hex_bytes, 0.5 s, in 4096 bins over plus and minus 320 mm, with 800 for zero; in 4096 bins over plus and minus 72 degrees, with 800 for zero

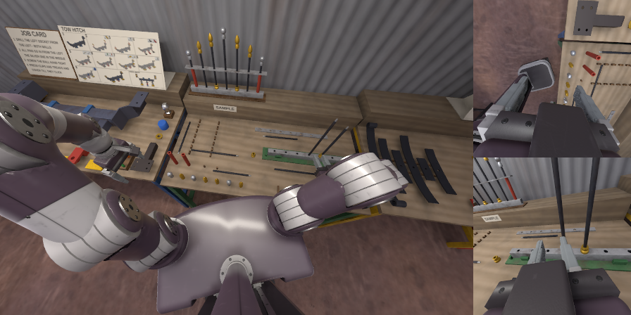R 420 716 393, -6 22 97, 100 0 6, 32. L -389 539 256, 0 100 0, 28 0 96, 94. Base. Camera 901, 0 87 49, 100 0 0

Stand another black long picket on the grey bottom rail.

8007FB8028008007FEA7F8078058047FE8008000009F56E46F1
